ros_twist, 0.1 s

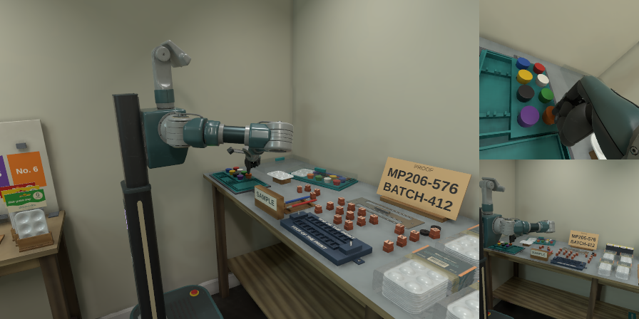R 459 94 47, 8 28 -96, 49 83 28, 0, tips 21 44 80, 17 47 124, 6 44 74, -10 40 66, -22 39 60. Base. Camera -199 -1186 488, 42 87 -25, 90 -44 -4

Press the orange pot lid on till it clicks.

twist: {linear: {x: -0.002, y: 0.000, z: -0.039}, angular: {x: 0.00, y: 0.00, z: 0.00}}
gripper: {position: 0.000}
thumb: {thumb_x: 0.000, thumb_y: 0.000, thumb_z: 0.000}
index: {index_x: 0.000, index_y: 0.000, index_z: 0.000}
middle: {middle_x: 0.000, middle_y: 0.000, middle_z: 0.000}
ring: {ring_x: 0.000, ring_y: 0.000, ring_z: 0.000}
little: {little_x: 0.000, little_y: 0.000, little_z: 0.000}
cmd_vel: {linear: {x: 0.000, y: 0.000}, angular: {z: 0.00}}
